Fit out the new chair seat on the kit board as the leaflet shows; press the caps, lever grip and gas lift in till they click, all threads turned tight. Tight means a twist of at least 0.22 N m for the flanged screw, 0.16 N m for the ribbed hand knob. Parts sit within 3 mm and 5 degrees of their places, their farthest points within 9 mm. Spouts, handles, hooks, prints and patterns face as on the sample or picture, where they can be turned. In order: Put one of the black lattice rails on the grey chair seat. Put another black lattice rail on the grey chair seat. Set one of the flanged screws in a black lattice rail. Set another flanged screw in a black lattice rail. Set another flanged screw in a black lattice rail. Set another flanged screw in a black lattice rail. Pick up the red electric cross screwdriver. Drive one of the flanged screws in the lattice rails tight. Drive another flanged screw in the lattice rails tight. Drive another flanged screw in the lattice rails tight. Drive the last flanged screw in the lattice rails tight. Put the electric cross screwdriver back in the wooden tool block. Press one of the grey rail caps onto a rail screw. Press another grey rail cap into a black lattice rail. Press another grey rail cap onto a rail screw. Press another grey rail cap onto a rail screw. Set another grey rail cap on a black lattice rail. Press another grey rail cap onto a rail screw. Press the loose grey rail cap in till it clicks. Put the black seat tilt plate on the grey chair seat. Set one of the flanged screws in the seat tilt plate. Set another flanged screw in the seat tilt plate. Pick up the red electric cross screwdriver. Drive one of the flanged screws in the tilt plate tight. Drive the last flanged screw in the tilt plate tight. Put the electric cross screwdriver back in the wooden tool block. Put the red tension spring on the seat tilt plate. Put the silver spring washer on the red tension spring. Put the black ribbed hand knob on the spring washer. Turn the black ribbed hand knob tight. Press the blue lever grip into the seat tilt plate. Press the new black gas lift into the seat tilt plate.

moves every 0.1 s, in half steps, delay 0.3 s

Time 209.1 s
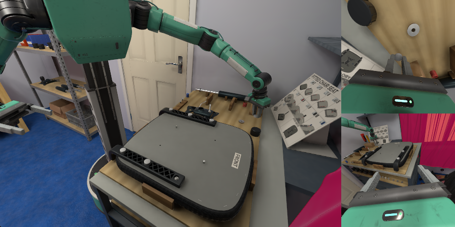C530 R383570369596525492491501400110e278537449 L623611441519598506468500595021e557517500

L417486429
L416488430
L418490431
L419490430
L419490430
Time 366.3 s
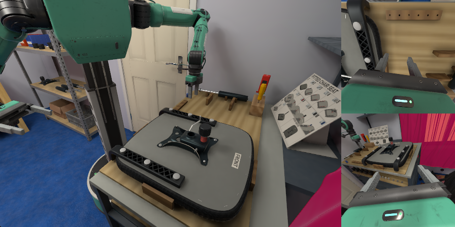C530 R383570369596525492491501400110e278537448 L534590466500600500564500577054e550491544

L500516604500478500500e437478574
L500516604500478500500e434472570
L500514604502478501500e435472561
L501516607503478499500e436468556
L502516605501478498500e436470549
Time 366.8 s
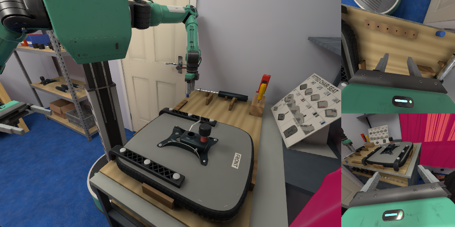C530 R383570369596525492491501400110e278537448 L534595494500600499547501588054e535485566

L500516604500478500500e441468541
L501516600500480500500e444474536
L501518593500482500500
L502526572500484500500
L501534548503490499500
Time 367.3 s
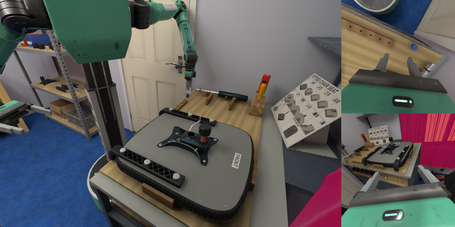C530 R383570369596525492491501400110e278537448 L534600521499600499529501596054e518476580

L501534522503496499500
L501526506500498500500
L500514500
L498504499
hold
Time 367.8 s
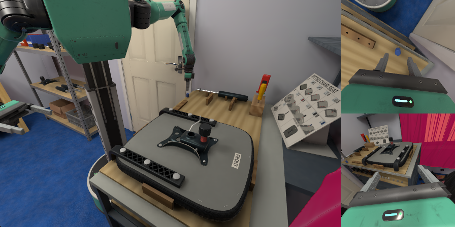C530 R383570369596525492491501400110e278537448 L534608535500600500519500598054e514475582

hold
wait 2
L499500497
L500500496
hold
hold
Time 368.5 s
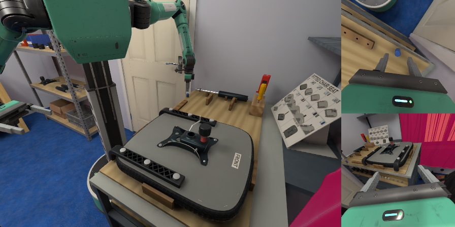C530 R383570369596525492491501400110e278537448 L534609535499600500519501598054e515476582

hold
hold
hold
hold
L498498499500500500482
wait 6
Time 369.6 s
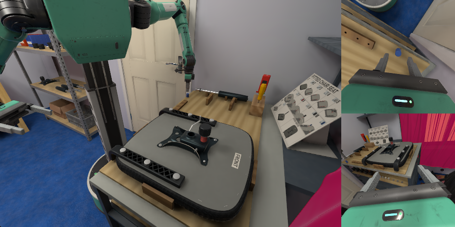C530 R383570369596525492491501400110e278537448 L534609535499600500519501598054e516476581

hold
L501508498e516500489
L503522499e539502472
L504536500e552508462
L503542499e551518461
L501538498e542518467
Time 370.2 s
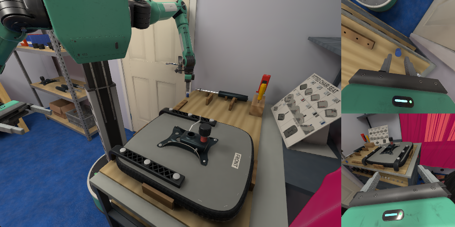C530 R383570370596525492491501400110e278537448 L534610535499600500519501598036e517476581

L498530499e535514470
L497518501
hold
L500500500
hold
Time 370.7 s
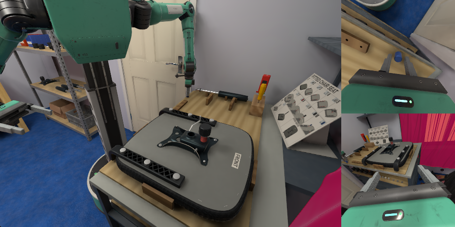C530 R383570369596525492491501400110e278537448 L535620535499600499518501598036e529479572

hold
L498498499500500500464
hold
hold
hold
L498494499
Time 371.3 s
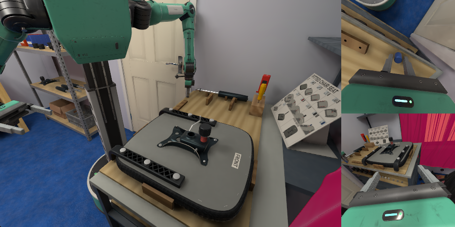C530 R383570369596525492491501400110e278537448 L535621535499600500518501598021e530480571

L498484499
L498472492e492482505
L499460476e492474505
L499458450e496484502
L498462425e501504498
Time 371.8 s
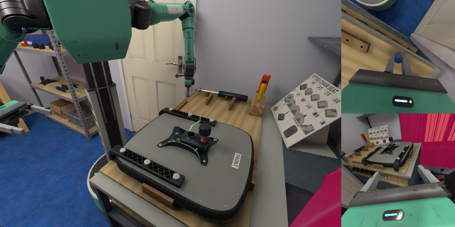C530 R383570369596525492491501400110e278537448 L535619534499600500518500598020e529479571

L498466406e511518490
L499470397
L500468396
L499470397
L497470396
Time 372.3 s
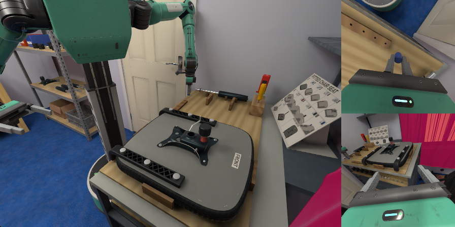C530 R383570369596525492491501400110e278537448 L535609517499600500518500598020e529477571

L498470395
L498468395
L497468396
L496470398
L499470397
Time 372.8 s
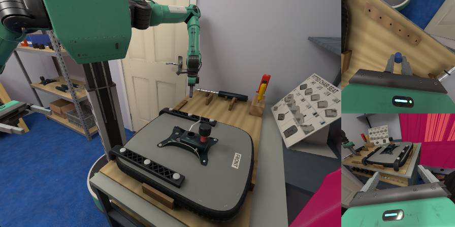C530 R383570369596525492491501400110e278537448 L535602493499600500518500598020e538485562

L499468397e543524421
L499468397
L499468397
L498470399
L496468398
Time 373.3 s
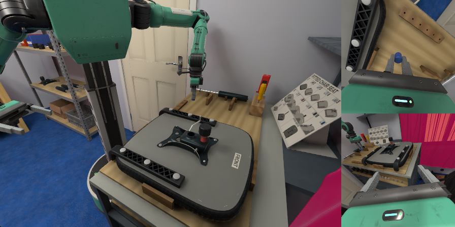C530 R383570369596525492491501400110e278537448 L535593463500600500519500598020e550492545

L498468399
L499468397
L499470397
L497470401e512498403
L497472404
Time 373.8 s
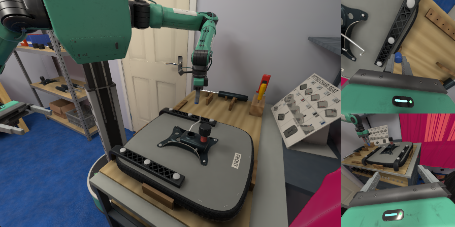C530 R383570369596525492491501400110e278537448 L535585436500600500519500598020e558497522

L498484418
L497504441
L497518467
L499524487
L500520500
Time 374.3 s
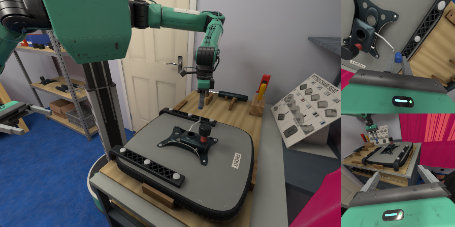C530 R383570369596525492491502400110e278537448 L535579411500600500519500598020e561497498

L500510504
hold
hold
hold
hold
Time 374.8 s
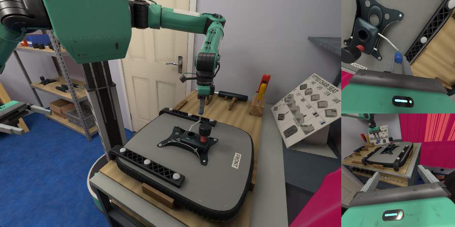C530 R383570369596525492491501400110e278537449 L535584408500600500519500598020e561500493

hold
L498498503
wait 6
L501502503
L502506504
L501510503
L499510502
L499510502
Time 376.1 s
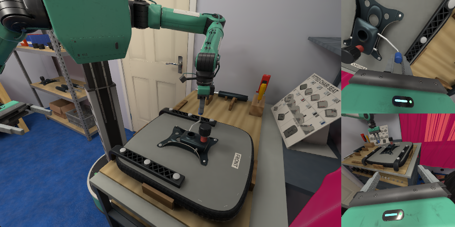C530 R383570369596525492491501400110e278537449 L535584409500600500519500598020e561500493

L499508502501500498500
L499506502
hold
hold
hold
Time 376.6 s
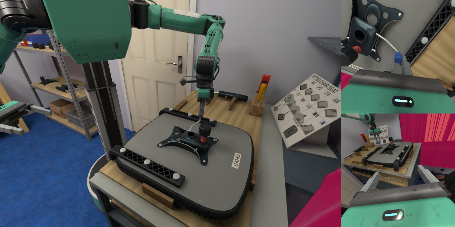C530 R383570369596525492491501400110e278537449 L535587409500600500519499598020e560501493

hold
L499508502
L499518502
L499522502
L499520502
L501522503
L500530504500500500500
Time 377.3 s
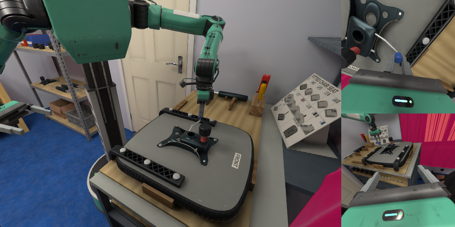C530 R383570369596525492491501400110e278537449 L535590408500600501519499598020e560502492

hold
hold
L500532504
hold
L500530504
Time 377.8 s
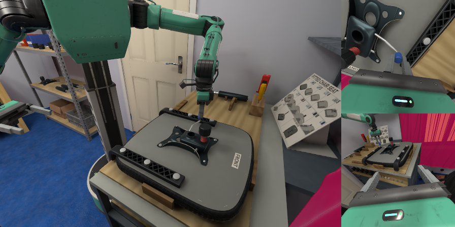C530 R382570369596525492491501400110e278537448 L535590408501600500519500598020e560503492

L500522504
L500514504
L500506504
L498500503
L498496503
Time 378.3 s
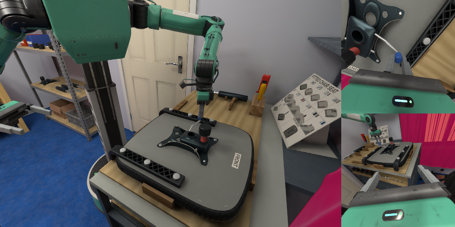C530 R383570369596525492491501400110e278537448 L535590408501600500519500598020e560503492

hold
L499494502
hold
hold
L499494502500500500540
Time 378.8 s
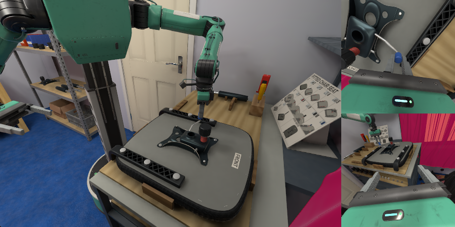C530 R383570369596525492491501400110e278537448 L535590408500600500519500598020e560503492

L499494502501500498540
L499496502501500498540
L501496503500500500540
L501496503500500500540
L498498503500500500535
hold
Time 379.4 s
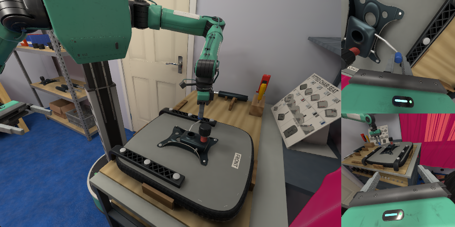C530 R383570369596525492491501400110e278537449 L535590408500600501519499598024e560503492

hold
L499496502
L499480502e503486499
L501464503500498500500
L508462517499490497500
L517468532500480496500
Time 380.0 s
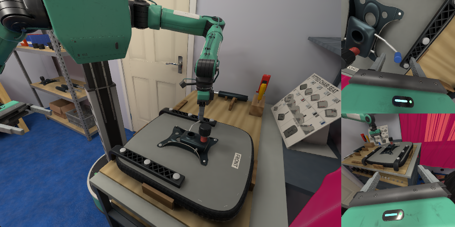C530 R383570369596525492491501400110e278537449 L535590409500600501519499598070e560503493

L527482548499470494500
L533494556499464494500
L532504561500460496500
L532506561502460494500
L532506561502460494500
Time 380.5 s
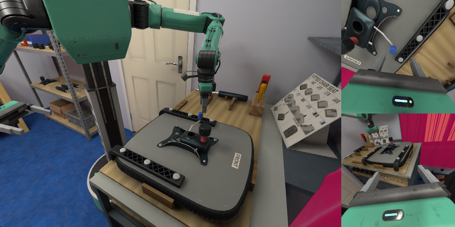C530 R383570369596525492491501400110e278537449 L539582414503600500506500600070e561499500

L534504559502462494500
L534504559502462494500
L532506561503460492500e493488545
L532506561504460493500
L532504561503462495500
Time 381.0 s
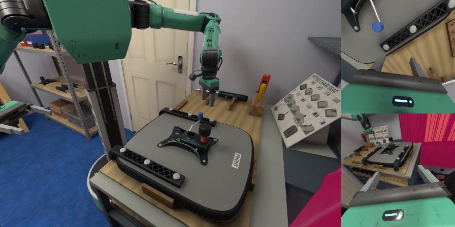C530 R383570369596525492491501400110e278537448 L548584430507600503470500595070e560498515

L532504561503462495500
L532504561503460495500
L532504561505460496500
L531504560505462496500
L531504560505462496500
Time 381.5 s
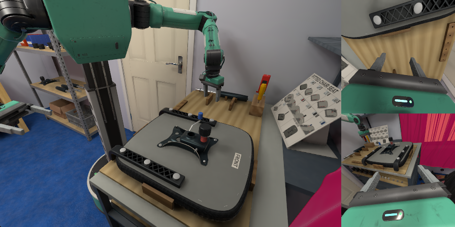C530 R383570369596525492491501400110e278537448 L556585446511599508438500579070e557495527

L530504561505462496500
L530504561505460496500
L530504561507460497500
L530504561507462497500
L530504561507462497500
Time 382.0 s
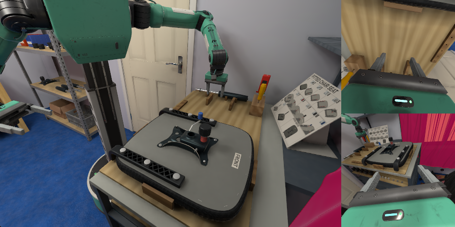C530 R383570369596525492491501400110e278537448 L565587461510598516415500552070e554494537

L528504560507460497500
L528504560506460499500
L528504560506462499500
L530504561506462499500
L529504559507462500500
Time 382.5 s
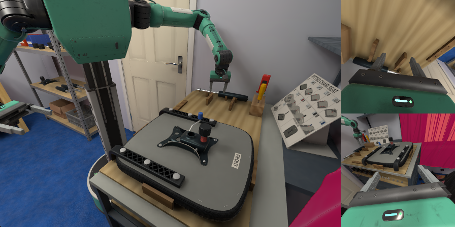C530 R383570369596525492491501400110e278537448 L573589477504597524402500518070e550492544

L529504559507460500500
L526504559506460502500
L526504559506462502500
L526502559506462502500
L526502559506460502500
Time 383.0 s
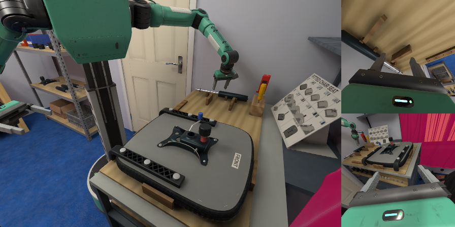C530 R383570369596525492491501400110e278537448 L581590491496595529401500486070e548491548

L527504558506460502500
L526504557506462502500
L526504557505462503500
L527502558505462503500
L528504556505462503500
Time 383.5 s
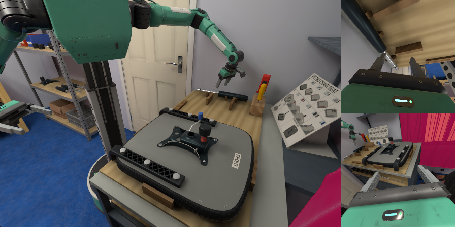C530 R383570369596525492491501400110e278537448 L589592508481593531415500448070e547490550

L527508555503462502500
L522518547502466504500
L517528537502474504500
L509532520502486501500e514516474
L501526506e510508480
